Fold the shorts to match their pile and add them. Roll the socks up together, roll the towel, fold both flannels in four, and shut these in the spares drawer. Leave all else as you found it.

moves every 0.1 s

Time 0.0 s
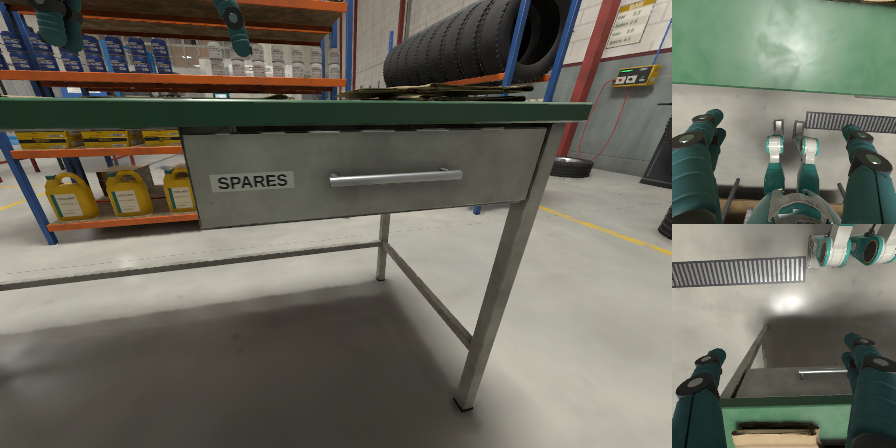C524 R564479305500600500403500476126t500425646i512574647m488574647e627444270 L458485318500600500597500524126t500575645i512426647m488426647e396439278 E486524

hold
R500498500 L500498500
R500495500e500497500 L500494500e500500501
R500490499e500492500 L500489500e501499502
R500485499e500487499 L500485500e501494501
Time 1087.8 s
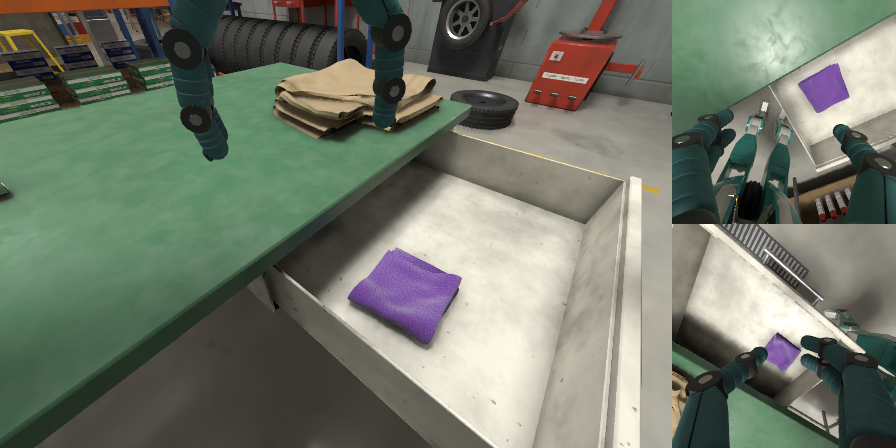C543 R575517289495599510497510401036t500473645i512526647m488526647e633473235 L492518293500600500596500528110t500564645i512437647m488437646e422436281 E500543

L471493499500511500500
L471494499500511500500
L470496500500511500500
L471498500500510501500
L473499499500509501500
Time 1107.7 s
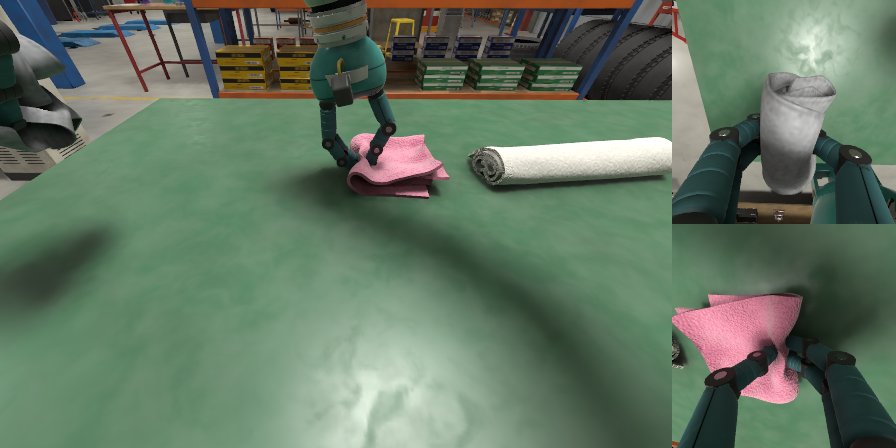C543 R510547333520598502402520507008t500484647i512509648m488509648e553481284 L434516293497600500600503494014t500520645i512489647m488489647e378437252 E500543

Ri500492499
Ri500492499
Rt500512495i500491496m500490496
Rt500521491i500485492m500484493
R500498500t500528485i500480488m500479489
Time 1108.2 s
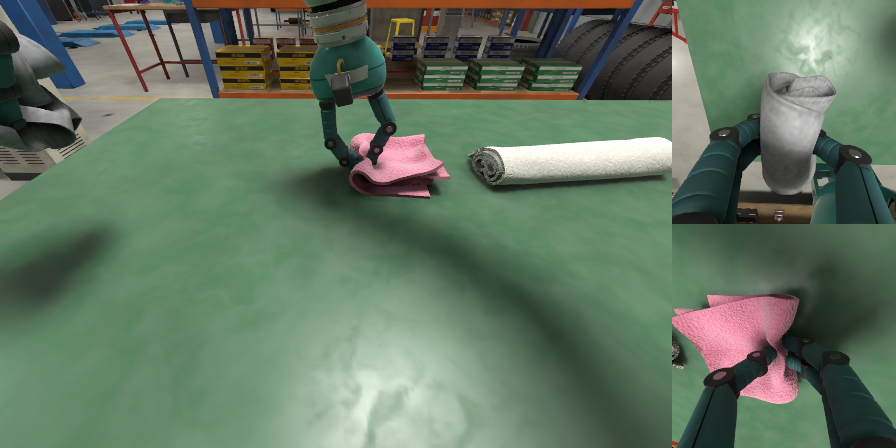C543 R510547333520598502402520507005t500484647i512506648m488507647e553481284 L434516294497600500600503494014t500520645i512489647m488489647e378437252 E500543

R500494500t500527486m500480490
R501490500
R501488500
R501488500
R502487500
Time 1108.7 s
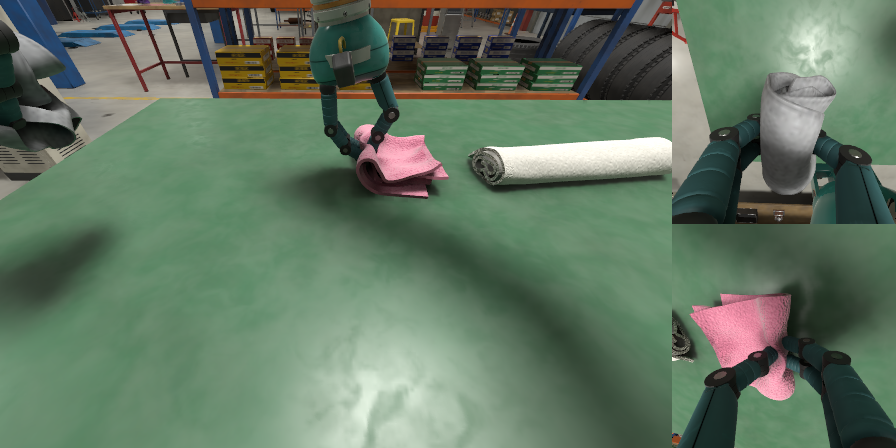C543 R510542333520598502402520507003t500486646i512506647m488506647e555478284 L434516294497600500600503494014t500520645i512489647m488489647e378437252 E500543

R503486500500500501500
R504485500500500502500
R505485500500500502500
R506485500499500502500
R506486499499500502500
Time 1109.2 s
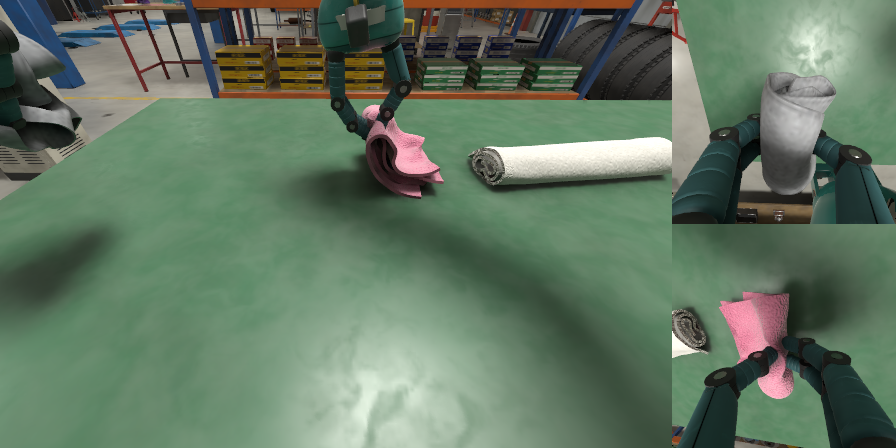C543 R512534333517599502402517507003t500486646i512506647m488506647e560475285 L434516294497600500600503494014t500520645i512489647m488489647e377437252 E500543

R506486499500500502500
R506486500500500502500
R506487500500500502500
R505488500500500502500
R505488500500500502500
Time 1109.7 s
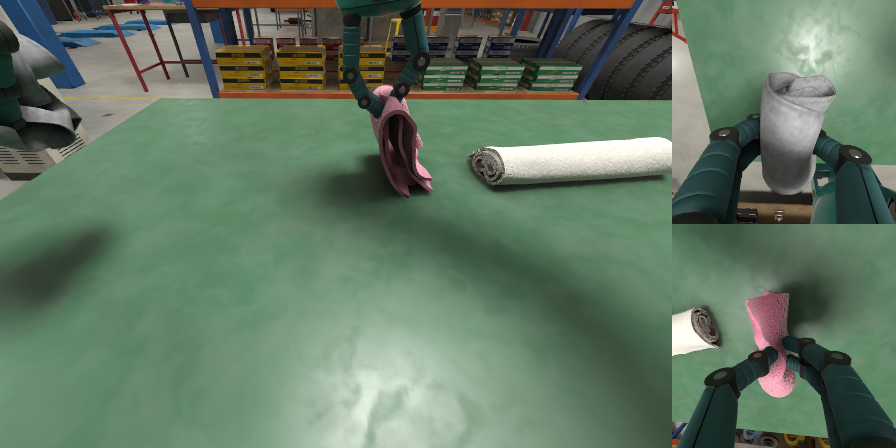C543 R516526333513599502401513507003t500486646i512506647m488506647e565471285 L434516293497600500600503494014t500520645i512489647m488489647e377437252 E500543

R505488500500500502500
R505490500500500502500
R503493499
hold
R500499500
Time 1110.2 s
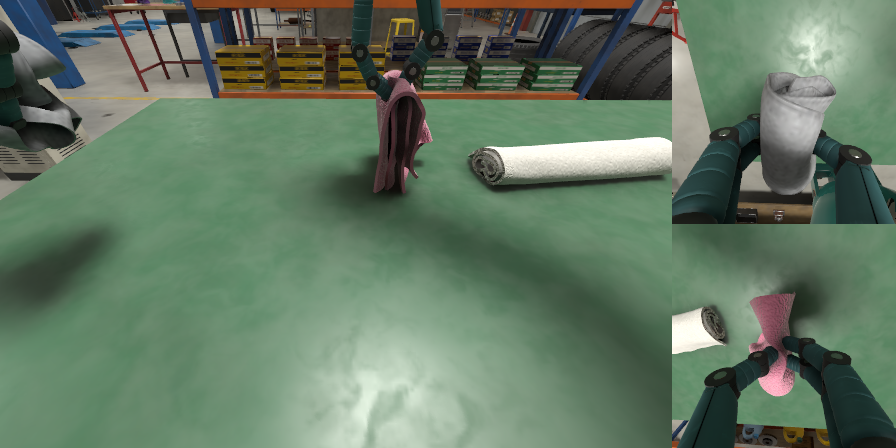C543 R517522333510599502401510507003t500486646i512506647m488507647e569470285 L434516294497600500600503494014t500520645i512489647m488489647e377437252 E500543

hold
hold
hold
hold
hold
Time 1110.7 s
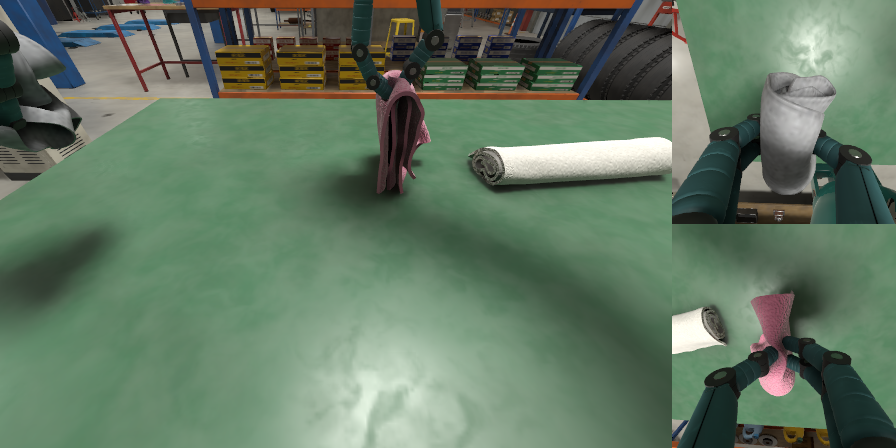C543 R517522333510599502401510507003t500486646i512506647m488507647e569470285 L434516293497600500600503494014t500520645i512489647m488489647e378437252 E500543

hold
hold
hold
hold
hold
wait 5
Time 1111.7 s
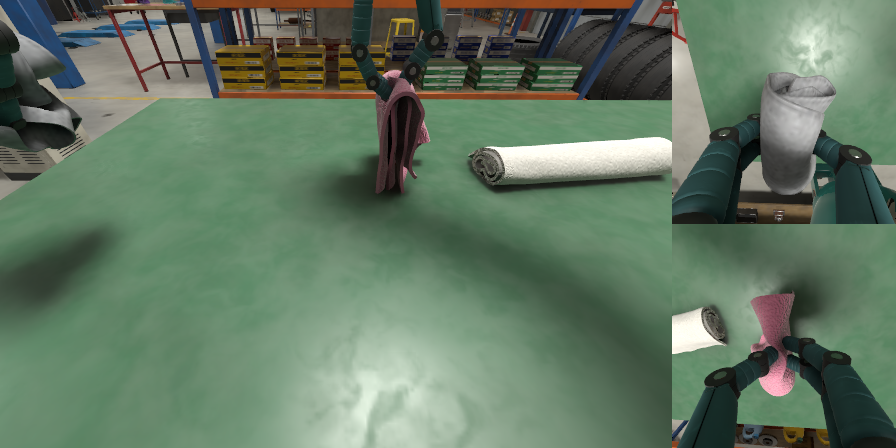C543 R517522333510599502401510507003t500486646i512506647m488507647e569470285 L434516293497600500600503494014t500520645i512489647m488489647e378437252 E500543

R501492500500499500500
R501484499500498500500
R500481499500498500500
R500483498500497500500
R500486498500495500500
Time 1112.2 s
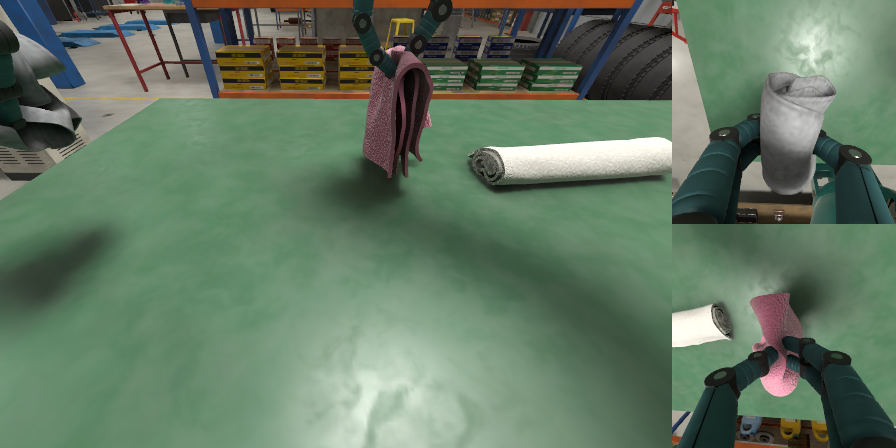C543 R518514332510599503401510503003t500486646i512506647m488507647e569466285 L434516294497600500600503494014t500520645i512489647m488489647e378437252 E500543

R500490498500492500500
R500491498500489500500
R500491498499488499500
R500492498499487499500
R500493498500486500500e503491499
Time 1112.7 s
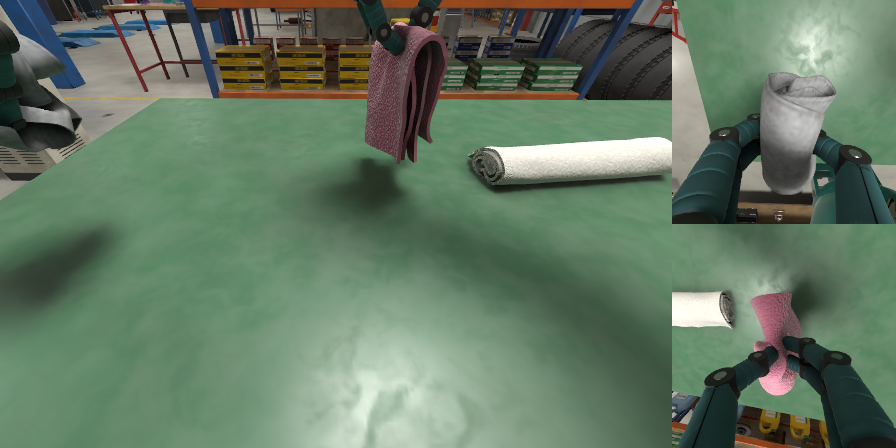C543 R518509331510599504402511483003t500486646i512506647m488506647e570463285 L434516293497600500600503494014t500520645i512489647m488489647e378437252 E500543

R501493498500486500500e505487498
R502492498500487499500e504489499
R501494498500486500500
R500494498499486500500
R501493498499486499500
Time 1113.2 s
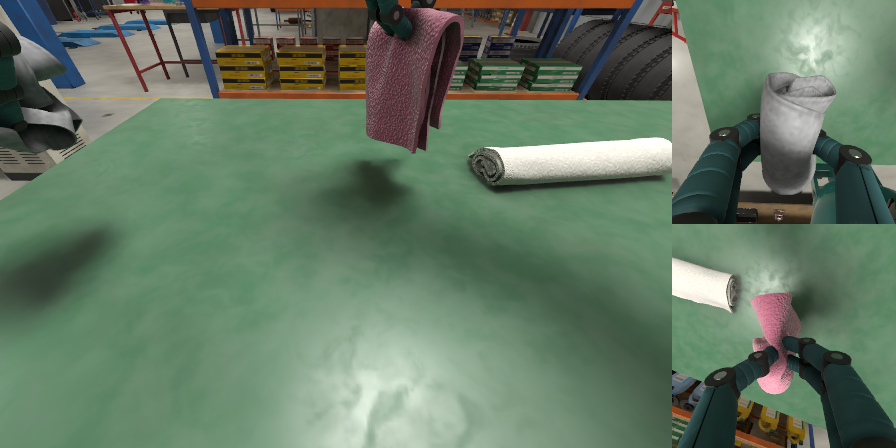C543 R518506330509599507410511458003t500486646i512506647m488506647e573458284 L434516294497600500600503494014t500520645i512489647m488489647e378437252 E500543

R501494498500485499500
R501495498500485500500
R501495498500486500500
R501495498500486500500
R501496498500486500500
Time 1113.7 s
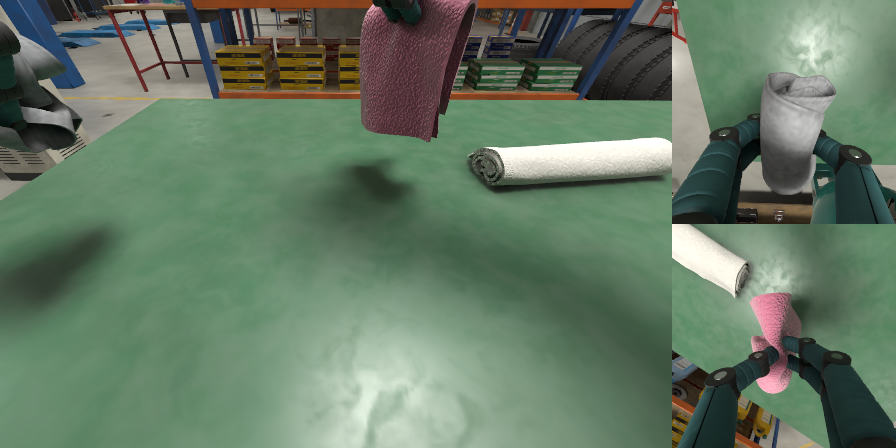C543 R518503329508599509425512435002t500487645i512506647m488506647e575457284 L434516293497600500600503494014t500520645i512489647m488489647e378437252 E500543

R501497498500486499500
R501497498499486499500
R501497498499487500500m500482491
R501498498500488500500
R501498498500488500500
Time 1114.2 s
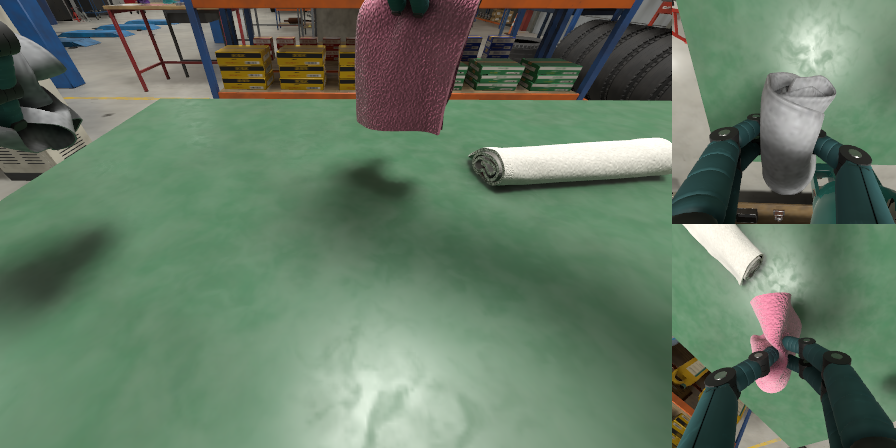C543 R519501328506599510444512418002t500487645i512506647m488506647e577456283 L434516293497600500600503494014t500520645i512489647m488489647e378437252 E500543

R501498498500488500500
R501499499500489500500
R501500499500490499500
R501500498500490499500
R501499499500491500500
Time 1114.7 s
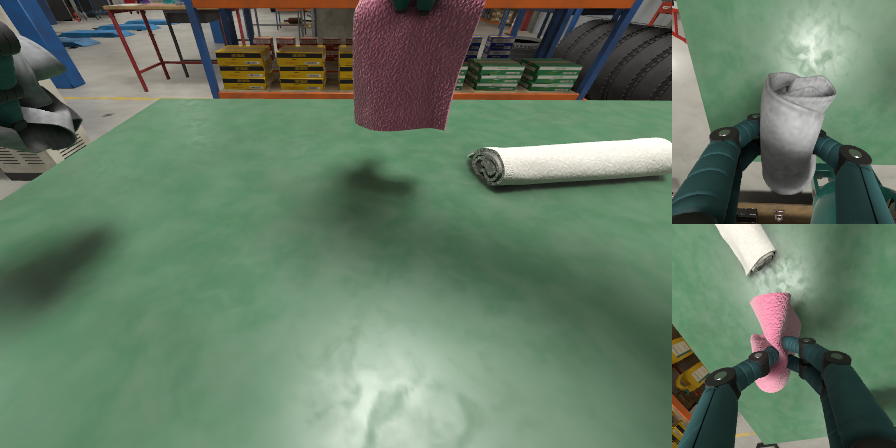C543 R519501327505599511462512408002t500487645i512506647m488506646e579456283 L434516293497600500600503494014t500520645i512489647m488489647e378437252 E500543

R501500499500495500500
R500500500
R500500500
hold
hold
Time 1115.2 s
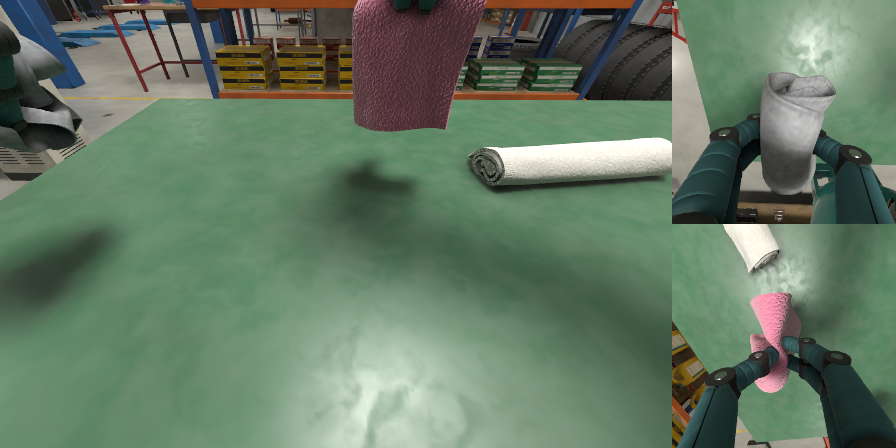C543 R520501327504599511466512407002t500487645i512506647m488506646e580456283 L434516293497600500600503494014t500520645i512489647m488489647e378437252 E500543

hold
hold
hold
hold
hold
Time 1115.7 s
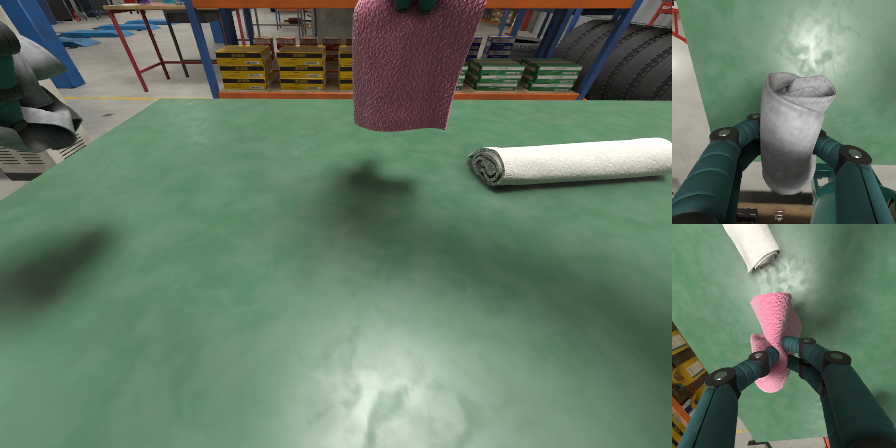C543 R520501327504599511466512407002t500487645i512506647m488506646e580456283 L434516293497600500600503494014t500520645i512489647m488489647e378437252 E500543

hold
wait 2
B500499499
B501498496
B502496494
B502495492
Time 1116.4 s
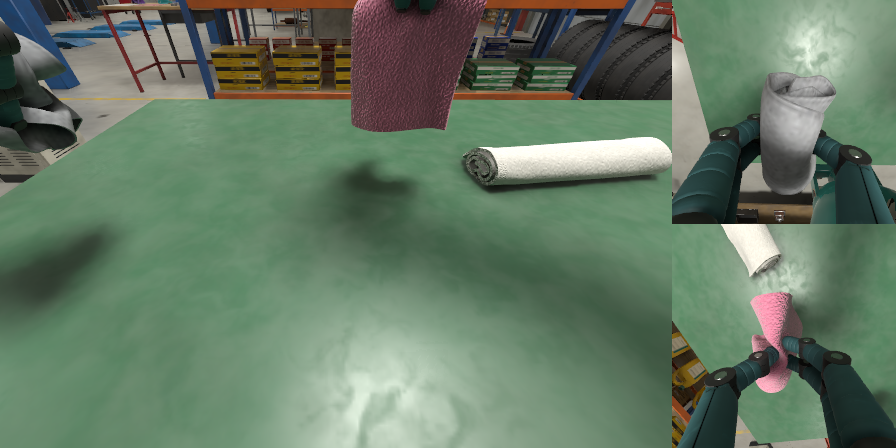C543 R520501327504599511466512407002t500487645i512506647m488506646e579456283 L434516294497600500600503494014t500520645i512489647m488489647e377437251 E500543

B502494490
B503493488
B503492487
B503491486
B504491484
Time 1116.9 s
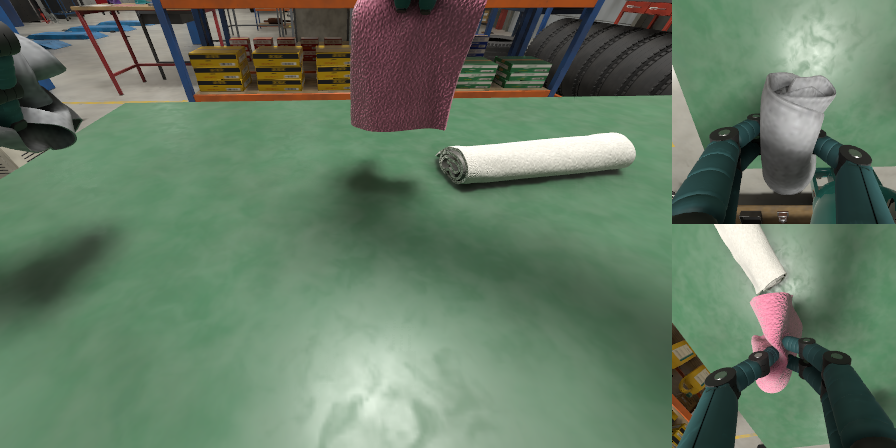C543 R520501327504599511466512407002t500487645i512506647m488506647e578456283 L434516294497600500600503494014t500520645i512489647m488489647e377437251 E500543

B504491484
Lt500495498 B504491484
B503491485
B503491485
Lt500494498 B503492486
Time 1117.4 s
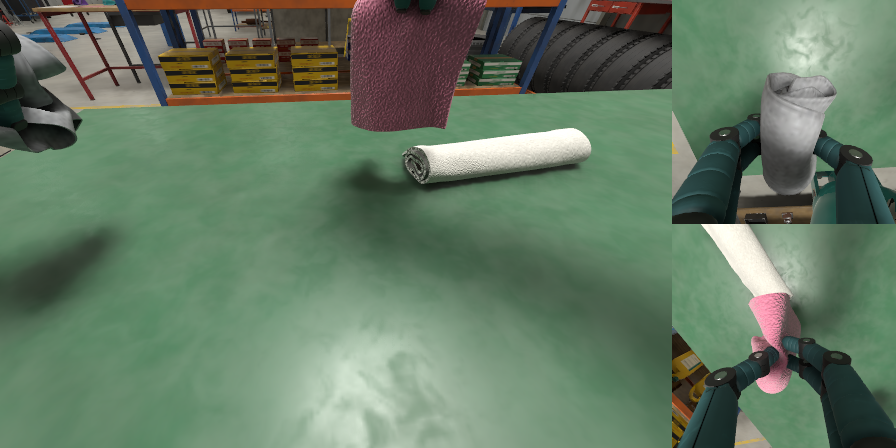C543 R520501327504599511466512407002t500487645i512506647m488506647e579456283 L434516294497600500600503494014t500521645i512490647m488489646e377437251 E500543

Lt500493498i500505498 B503492487
Lt500492498i500506498m500506498 B503493489
B502495491
B502496493
Lt500493498i500505498 B501497495
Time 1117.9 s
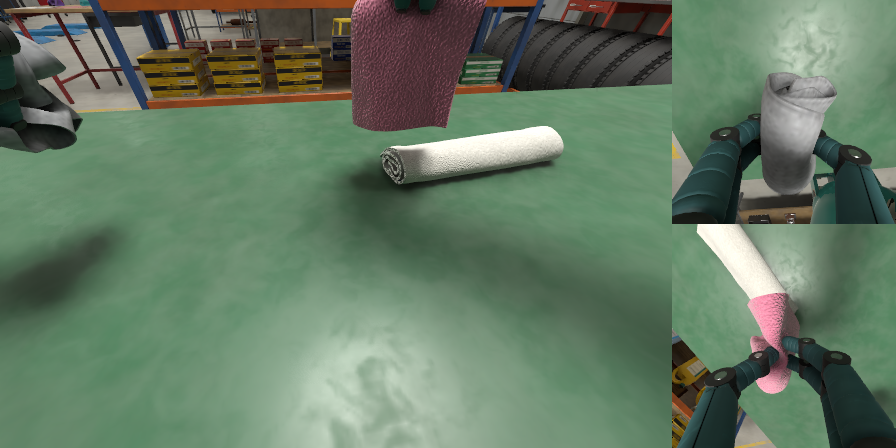C543 R520501327504599511466512407002t500487645i512506647m488506647e579456283 L434516293497600500600503494013t500520645i512490647m488489647e377437252 E500543

Lm500505498
Lt500494498i500504498 B500499499
Lt500495499 B501499498
Li500504499m500504499 B501498495
B502496493
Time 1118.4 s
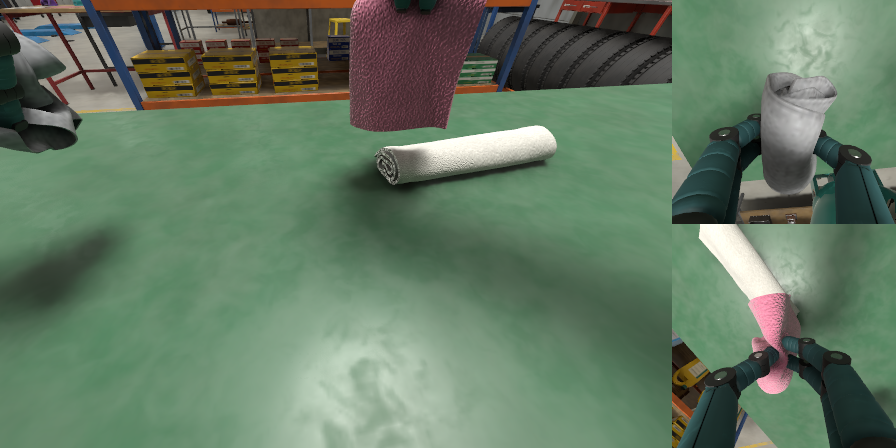C543 R520501327504599511466512407002t500487645i512506647m488506647e579456283 L434516294497600500600503494014t500520646i512490647m488489647e377437251 E500543

Lt500494498 B502494491
B503493489
Lt500495499i500504499 B503492487
Lt500496499i500503499m500504499 B503492486
B504491485
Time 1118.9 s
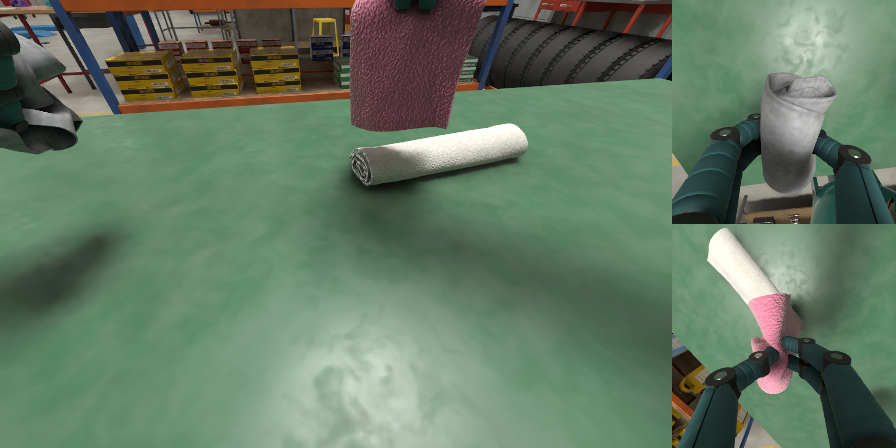C543 R520501327504599511466512407002t500487645i512506647m488506647e579456283 L434516293497600500600503494014t500521646i512489647m488488647e377437251 E500543

Lt500497499m500503499 B504491485
Li500502499 B504491484
B503491484
Lt500497499 B503491485
B503491486
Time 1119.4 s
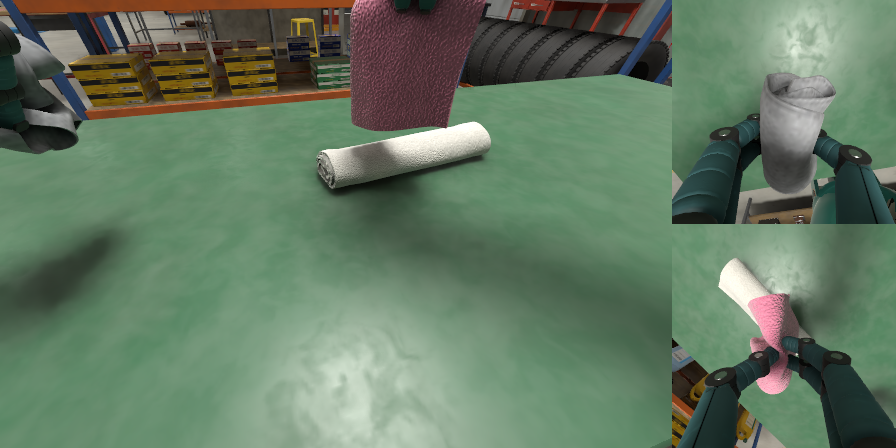C543 R520501327504599511466512407002t500487645i512506647m488506647e579456283 L434516293497600500600503494015t500521646i512489647m488488647e377437251 E500543

B503492487
Lt500496499i500503499 B503493489
B503495490
B502496492
B501497495
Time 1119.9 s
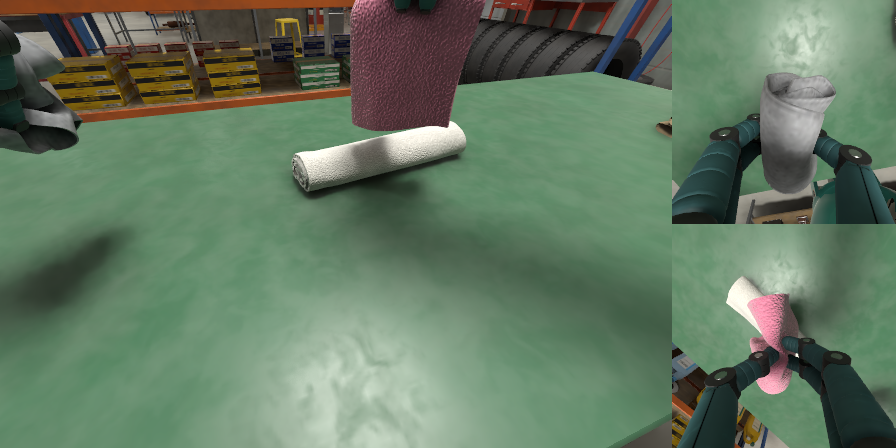C543 R520501327504599511466512407002t500487645i512506647m488506647e579456283 L434516293497600500600503494015t500521646i512489647m488488647e377437251 E500543

B500498498
B500499499
B501499498
B501498495
B502496493
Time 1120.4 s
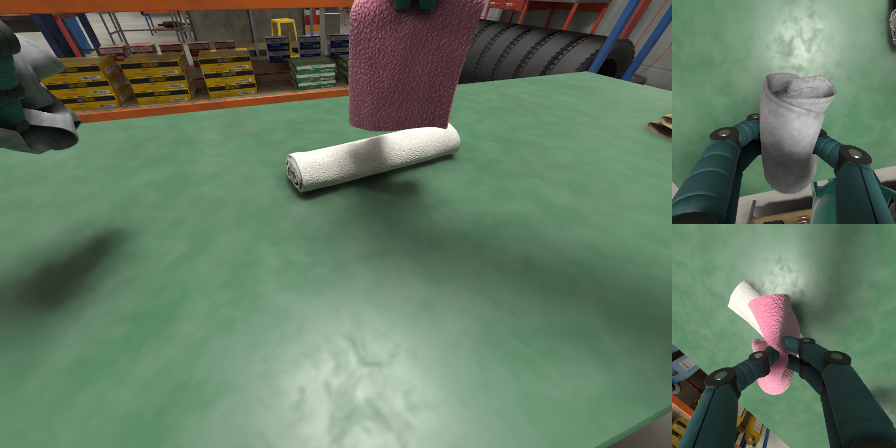C543 R520501327504599511466512407002t500487645i512506647m488506647e579456283 L434516294497600500600503494015t500521646i512489647m488488647e377437251 E500543

B502494491
Ri500481490 B502493489
B503493488
B504492486
B504491485
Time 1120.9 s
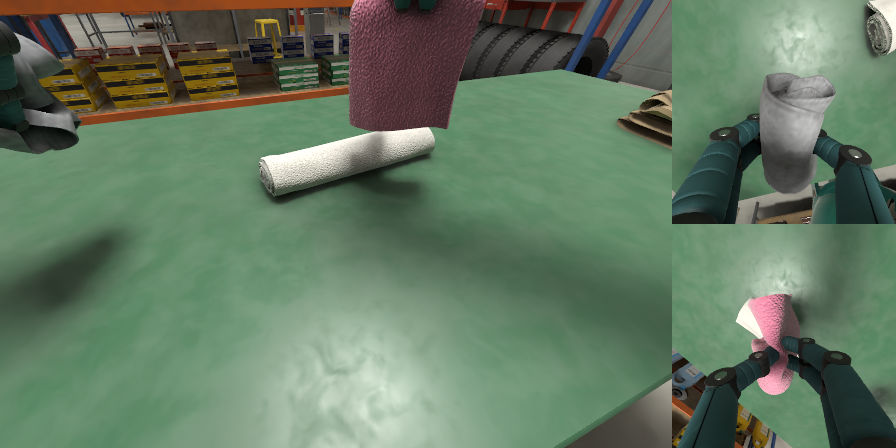C543 R520501327504599511466512407002t500487645i512506647m488506647e579456283 L434516293497600500600503494015t500521646i512489647m488488647e377437251 E500543

B503491485
B503491485
B504491484
B504491484
B503491486
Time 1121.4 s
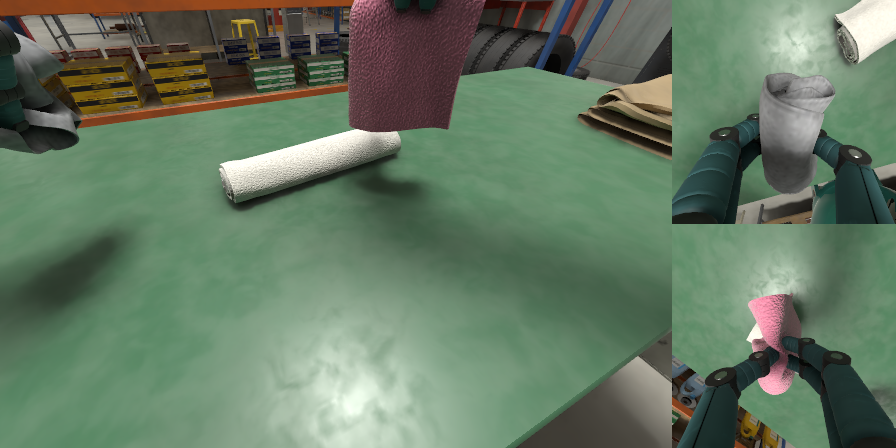C543 R520501327504599511467512407002t500487645i512506647m488506647e579456283 L434516293497600500600503494015t500521646i512489647m488488647e377437251 E500543

B503492487
B503493489
B502495490
B502496492
B501497495
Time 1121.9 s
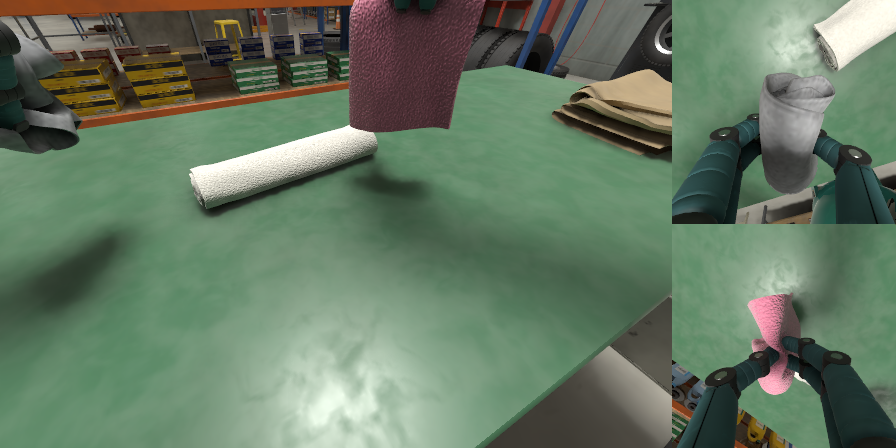C543 R520501327504599511467512407002t500487645i512505647m488506647e579456283 L434516293497600500600503494015t500521646i512489647m488488647e377437251 E500543

B501498497
hold
B500499498
B501497496
B502496494
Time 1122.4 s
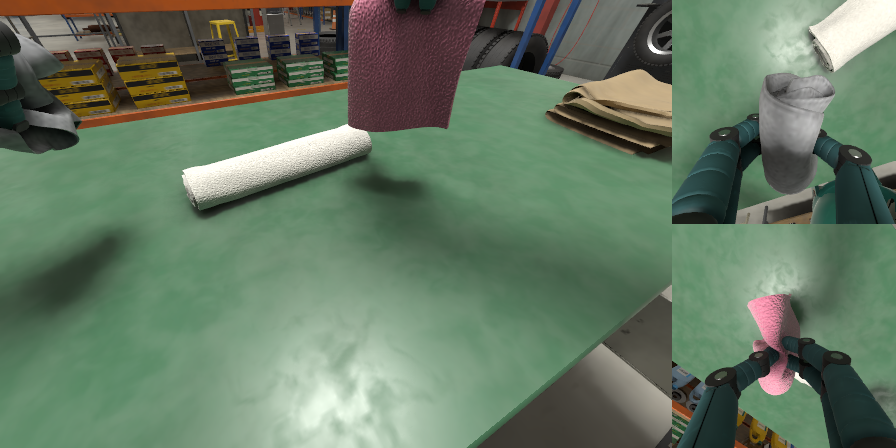C543 R520501327505599511467512407002t500487645i512505647m488506647e579456283 L434516294497600500600503494015t500521646i512489647m488488647e377437252 E500543

B502495491
B502494489
B503492488
B503492487
B503491485
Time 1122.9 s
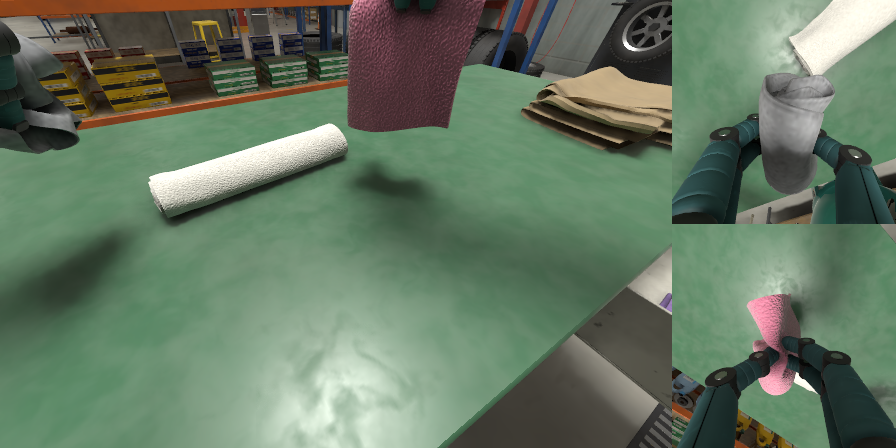C543 R520501327504599511467512407001t500487645i512505647m488506647e578456283 L434516293497600500600503494015t500521646i512489647m488488647e377437251 E500543

B504491484
B504491484
B504491484
B503491485
B503491486
